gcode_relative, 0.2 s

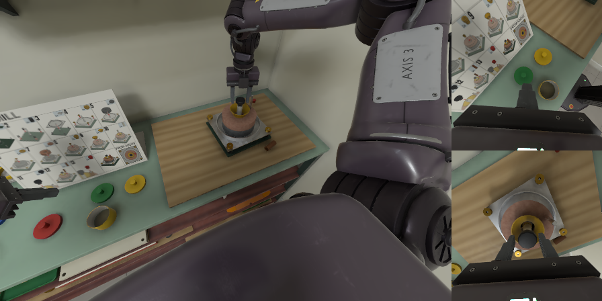R 556 -323 1060, 0 0 -100, -41 -91 0, 49. L 482 341 1016, 25 -43 -87, -87 -50 0, 0. Base. Head -27 54. Camera 120 -32 1438, 51 -27 -82, -46 -89 0

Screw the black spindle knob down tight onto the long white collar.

T1 G91 G1 X0.0 Y0.0 Z0.0 A0.1 B0.0 C23.4 S49.5
